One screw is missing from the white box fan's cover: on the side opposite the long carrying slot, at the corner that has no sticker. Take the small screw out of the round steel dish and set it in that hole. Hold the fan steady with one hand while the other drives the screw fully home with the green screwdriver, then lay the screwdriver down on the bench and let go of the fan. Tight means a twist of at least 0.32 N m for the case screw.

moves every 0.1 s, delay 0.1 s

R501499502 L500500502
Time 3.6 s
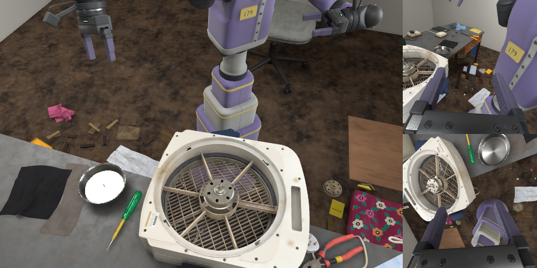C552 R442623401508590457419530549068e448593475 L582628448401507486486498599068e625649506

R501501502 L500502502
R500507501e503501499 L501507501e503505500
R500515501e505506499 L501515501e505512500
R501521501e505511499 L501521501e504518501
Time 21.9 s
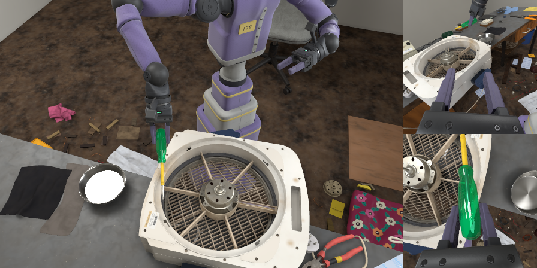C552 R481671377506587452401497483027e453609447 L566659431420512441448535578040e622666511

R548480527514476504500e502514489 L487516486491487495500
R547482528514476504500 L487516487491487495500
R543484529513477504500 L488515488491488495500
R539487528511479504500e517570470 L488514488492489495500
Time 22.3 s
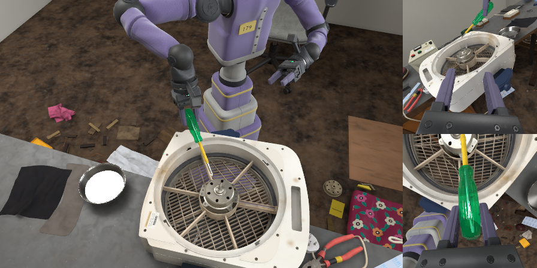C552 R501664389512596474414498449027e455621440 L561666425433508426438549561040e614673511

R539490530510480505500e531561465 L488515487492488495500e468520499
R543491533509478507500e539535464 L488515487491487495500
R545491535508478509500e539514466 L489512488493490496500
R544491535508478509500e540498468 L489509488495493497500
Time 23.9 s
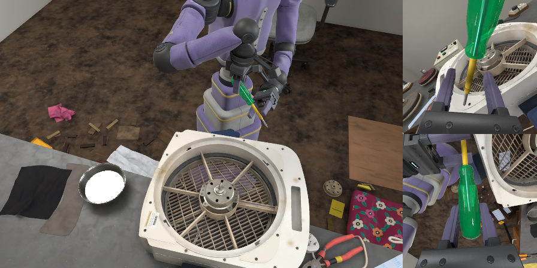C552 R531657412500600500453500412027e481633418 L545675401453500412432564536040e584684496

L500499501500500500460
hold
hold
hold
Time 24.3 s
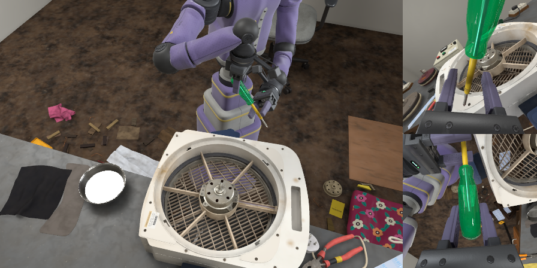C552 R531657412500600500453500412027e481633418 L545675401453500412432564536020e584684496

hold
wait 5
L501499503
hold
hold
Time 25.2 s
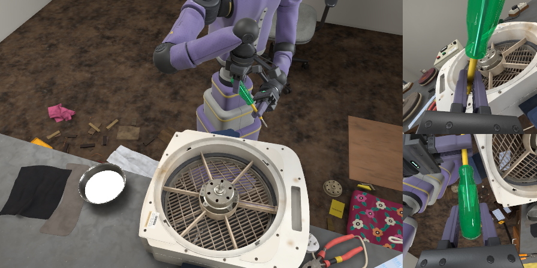C552 R531657412499600500454500411027e481633418 L545675401453500412433564536007e584684496

R500499501500500500515
hold
hold
L501498502
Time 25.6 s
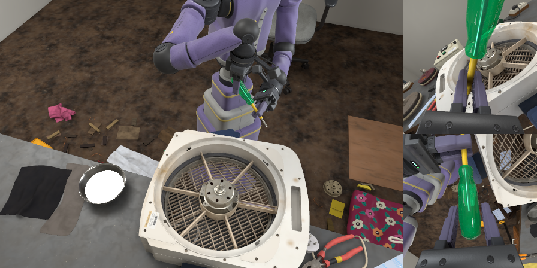C552 R531657412499600501454500411042e481633418 L545675401453500412432564536007e584684496

hold
hold
hold
Le505498496
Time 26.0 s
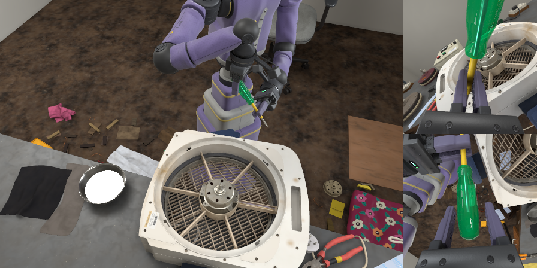C552 R531657412499600500454500411042e481633418 L545675401453500412432564536007e584684497

hold
L500499502500500501500e507498496
R501499501497500495500 L496502504502500505500e502500498
R502499501495500490500e483494508 L492505506505500511500e493502502
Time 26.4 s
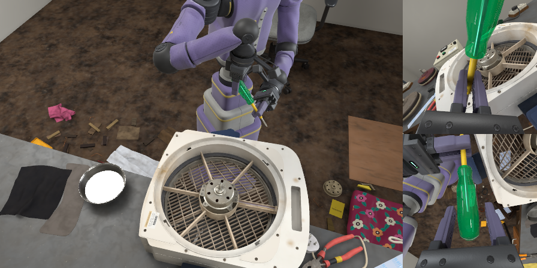C552 R531657412503600498454500411042e480633418 L545675402453500412430561537007e586683496

R502499501493500487500 L488506508507500514500e487502505
R502499501492500485500 L486507509509500516500e485502506
R502498501493500485500 L487506509509500515500
R502498501494500488500 L489504507507500513500
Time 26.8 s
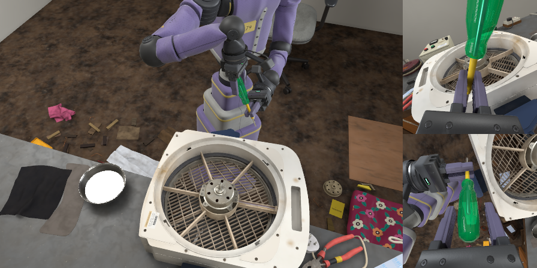C552 R532657412524596488454500411042e469631425 L539678405453500412419539543007e579685500

R501499501496500493500 L494502505504500508500
R501499501
hold
hold
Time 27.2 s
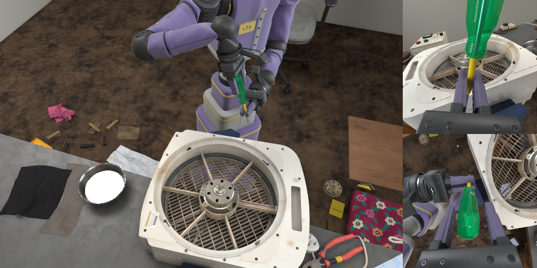C552 R532657412530594485454500411042e466630427 L537679406453500412416531545007e577685501

hold
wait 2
R500500501 L500499501
hold
hold
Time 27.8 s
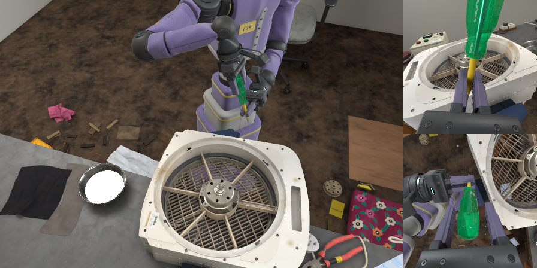C552 R532657412530594485454500411042e466630427 L537679406453500412416532545007e577685501

hold
R500499502500500499460
R500499502500500499460
R500499502499500500460
R501499501499500501466
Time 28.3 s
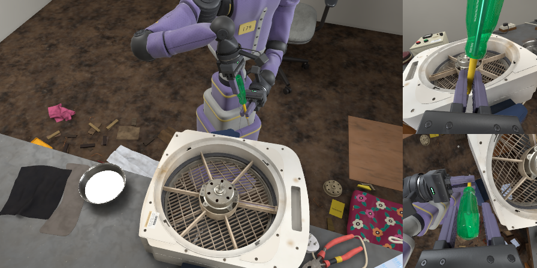C552 R532657412530594485454501411027e465630428 L537679406453500412416532545007e577685501

hold
hold
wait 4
L501499502500500501523
hold
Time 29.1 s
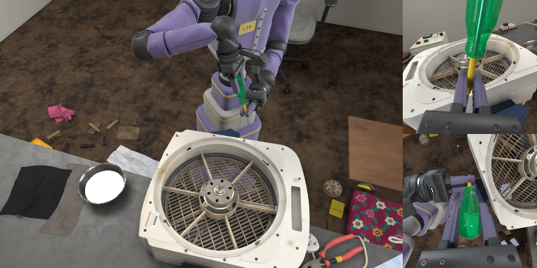C552 R532657412530594485454500411027e466630427 L537679406453500412416531545007e577685501

hold
hold
hold
L500499501
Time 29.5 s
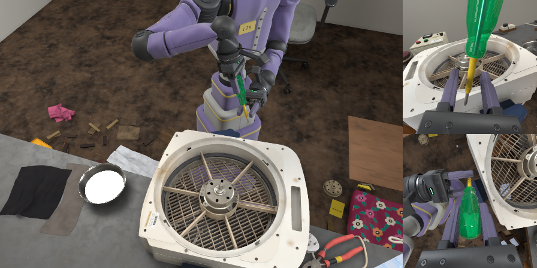C552 R532657412530594484453500411027e466630427 L537679406453500412416531545030e577685501

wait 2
L507499514500500500526
R499499501500498500500 L513499526500501499500
R492497497501484502500 L512501525504505494500
R483494492501469504500 L507502517508509489500
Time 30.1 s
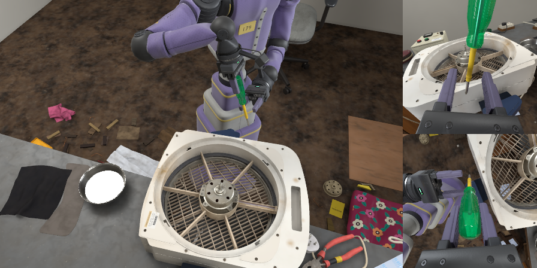C552 R530657411530595488463500407027e465630428 L541679414450504413419533548050e582685508

R478494489501461505500 L498503504512514483500
R476494489500458506500 L492505493515518478500
R475494490499457506500 L492505489517519476500
R473494492498457506500 L493505490517520475500e516480441
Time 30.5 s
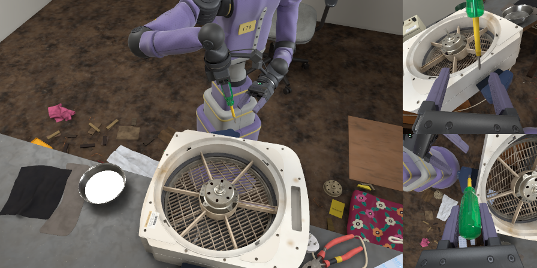C552 R520654405524597506525500403027e464629429 L539682412438539432446541573056e587683493

R472495495497457506500 L494509490513519474500e511475443
R471496496496457506500 L494514489508519472500
R470497496495458505500 L493519487504519471500
R470498496495458504500 L494522486500519471500
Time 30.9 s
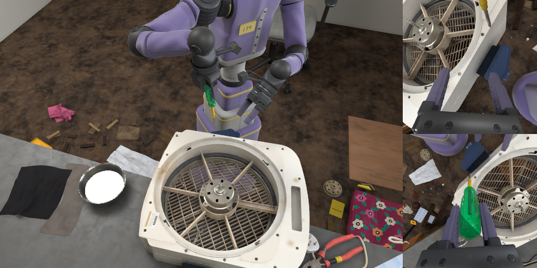C552 R507653402510599512579499438027e462628430 L535688406446573458488543589056e589671472

R470500497495457504500 L495521487499518473500
R470501498494457503500 L496518489499516477500
R470503500494457501500 L499510494499509486500
R471505503494458501500
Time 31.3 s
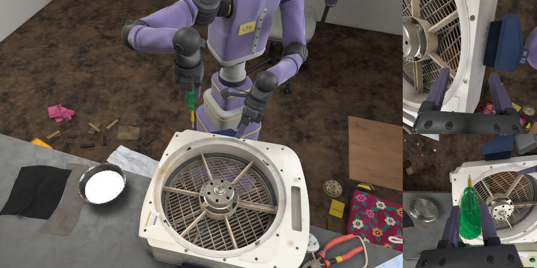C552 R493654400501600507600499499027e457625437 L534696400465588467523542588056e583663462

R474505504494461500500 L500499502499501500500
R478504504495467500500
R487502503497481500500
R496500502499493500500
